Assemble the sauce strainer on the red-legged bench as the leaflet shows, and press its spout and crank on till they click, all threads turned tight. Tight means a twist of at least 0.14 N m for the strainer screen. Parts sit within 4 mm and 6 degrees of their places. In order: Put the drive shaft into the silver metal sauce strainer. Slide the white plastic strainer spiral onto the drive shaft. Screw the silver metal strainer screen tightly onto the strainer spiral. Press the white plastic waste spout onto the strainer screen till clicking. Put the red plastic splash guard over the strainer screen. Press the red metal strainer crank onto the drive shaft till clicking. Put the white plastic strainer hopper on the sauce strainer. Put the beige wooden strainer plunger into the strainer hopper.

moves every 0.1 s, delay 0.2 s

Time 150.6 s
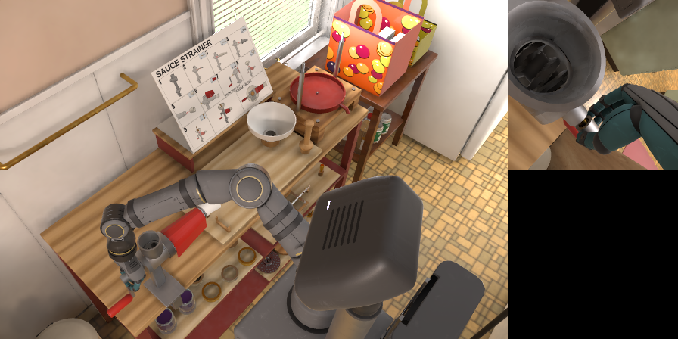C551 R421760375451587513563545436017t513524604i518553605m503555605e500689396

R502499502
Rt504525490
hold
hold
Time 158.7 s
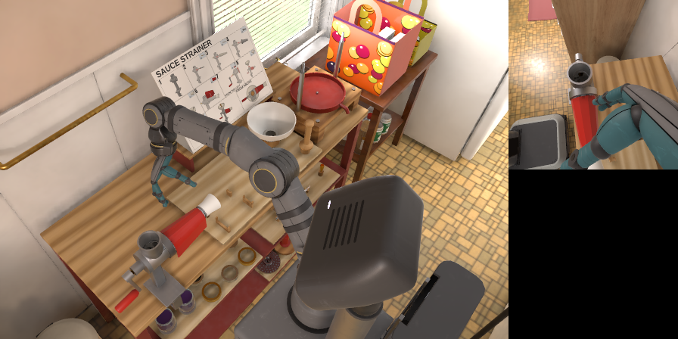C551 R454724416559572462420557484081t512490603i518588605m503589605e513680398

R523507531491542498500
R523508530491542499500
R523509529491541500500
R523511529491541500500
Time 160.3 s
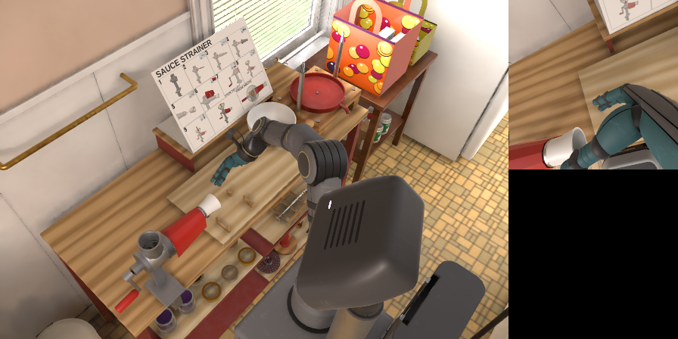C551 R475754446441544433479572566081t512490603i518588605m503589605e537672399

R500532497497516499500
hold
hold
hold
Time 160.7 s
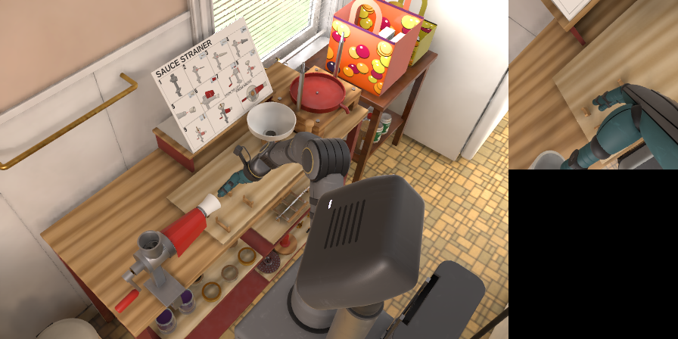C551 R477769448425541448497576565081t512490603i518588605m503589605e540676404

hold
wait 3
R498500500
hold
hold
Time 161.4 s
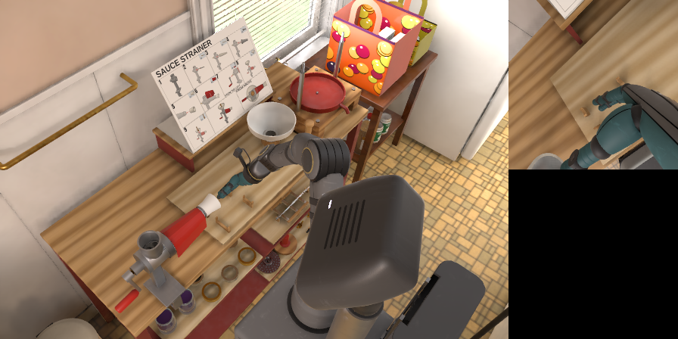C551 R476770448424541449498576564081t512490603i518588605m503589605e540676404

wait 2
R497499497
R494500494
R490500488
R487500484
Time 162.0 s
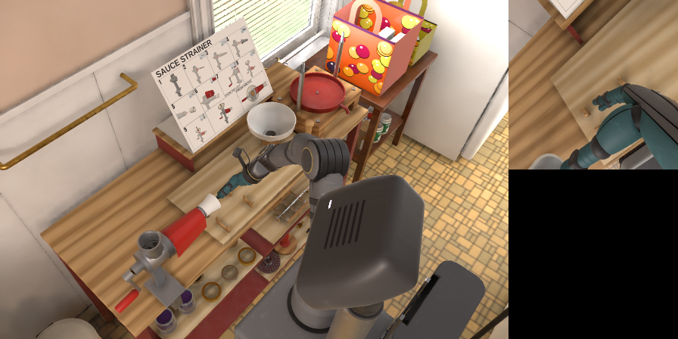C551 R476770447424541449498576564081t512490603i518588605m503589605e540676404

R485500482
R485500482
R486500484
R489499487
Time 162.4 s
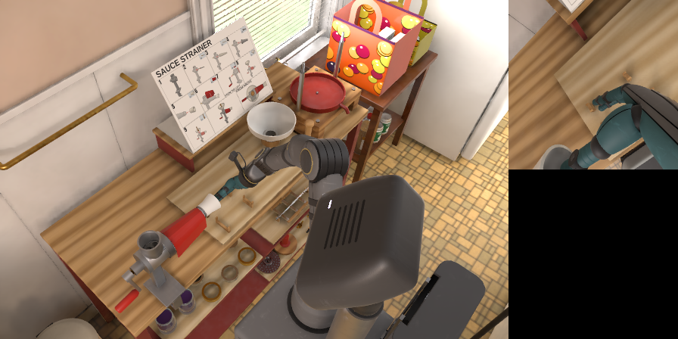C551 R473770444424541449498576565081t512490603i518588605m503589605e539675403

R491499490
R493500492
R494500494
R495500495
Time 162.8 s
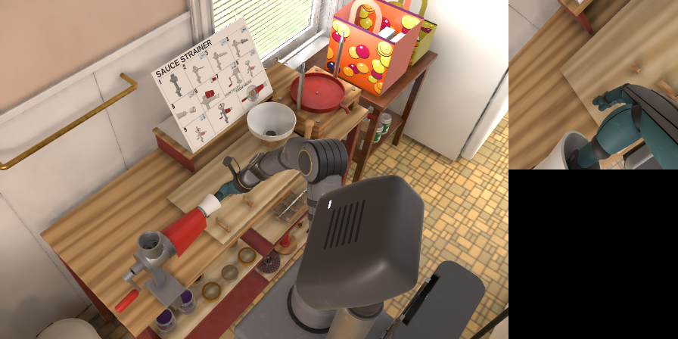C551 R469770439424541449498576564081t512490603i518588605m503589605e538674402

R496500496
R497500496
R497500497
R497500497
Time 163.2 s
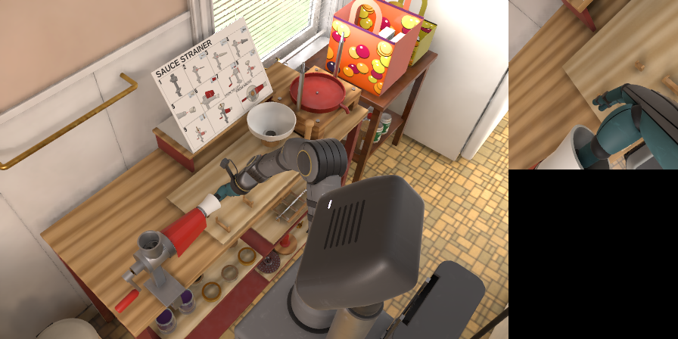C551 R467770437424541449498576564081t512490603i518588605m503589605e537674401

R497499497
R496499496
hold
R496500496t501499500
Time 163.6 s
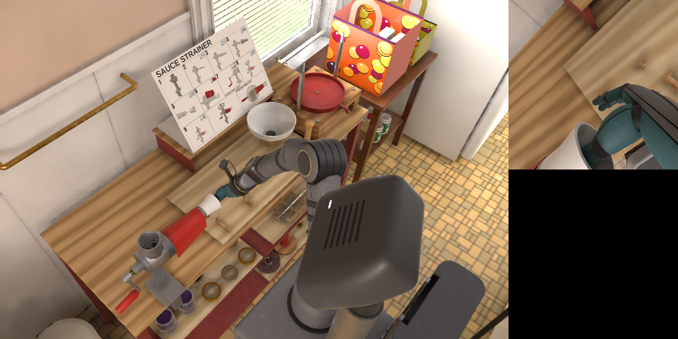C551 R467770436424541449498577564081t512490603i518588605m503589605e537674401

hold
R498500498
hold
hold
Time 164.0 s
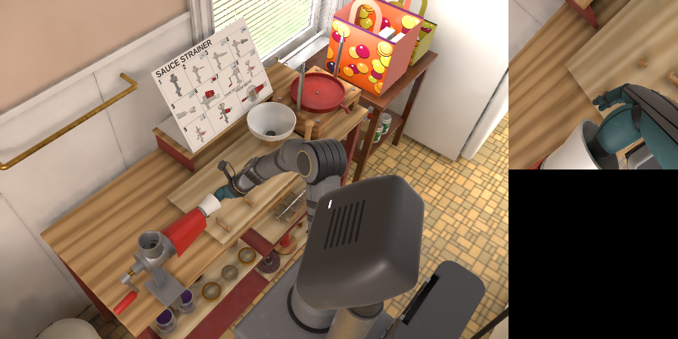C551 R466770435424541449498576564081t513490603i518588605m503589605e537674401

hold
R499500499
Rt500499499
R498500498
R497500497
Rt500499500
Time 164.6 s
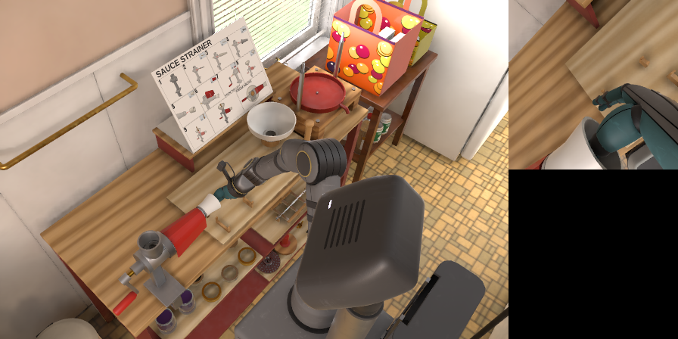C551 R465770435424541449498577564081t513489603i518588605m503589605e537674401

R497499497
Rt500499500
hold
R497500497
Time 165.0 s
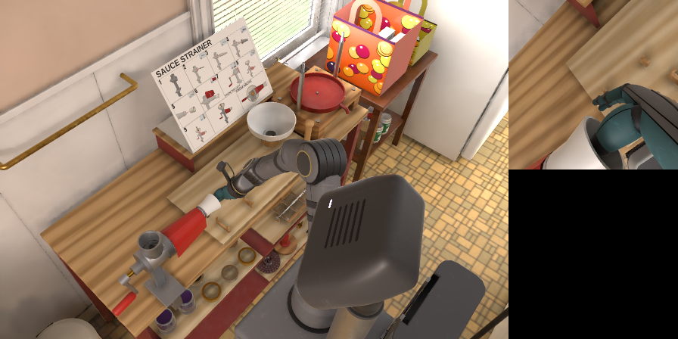C551 R465770435424541449498577564081t513489603i518588605m503589605e537674401

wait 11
Rt500499500
Rt500499500
Rt500500499
Rt500500499
R499500499t500499500
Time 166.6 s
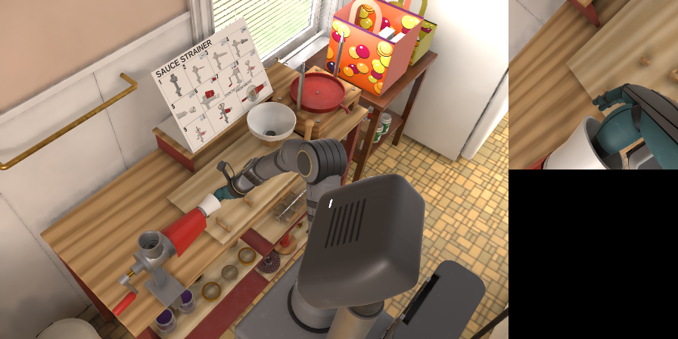C551 R465770435424540449497577564081t513489603i518588605m503589605e537674401

R502500502t500499500
R506501507
R511501513t500501500
R516500519
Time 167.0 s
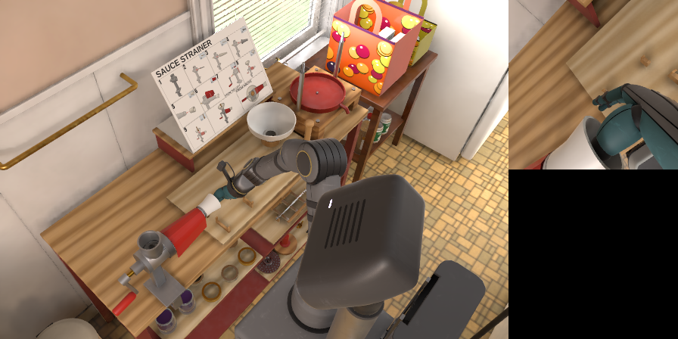C551 R465770435424540449497577564081t513489603i518588605m503589605e537674401

R520500523t500500501
R521500524
R520500523
R517500520
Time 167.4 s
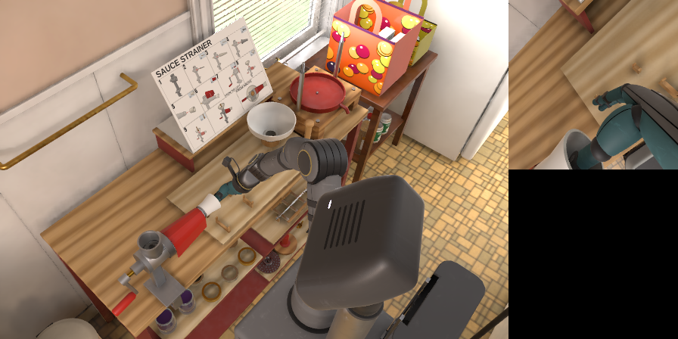C551 R470770440424541449498577564081t513489603i518588605m503589605e538674402

R514500516
R510500511
hold
hold
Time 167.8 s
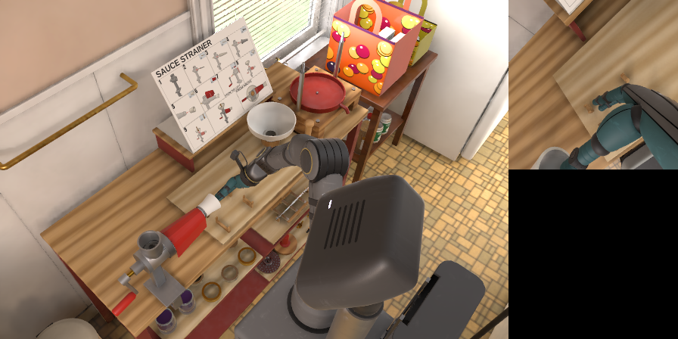C551 R475770446424541449498576564081t513490603i518588605m503589605e539676404

hold
hold
R507491500t500503501i500499500m500499500
R515480497t500508501i500493501m500493500
R525462490501499500500t500513501i500488500m500488500
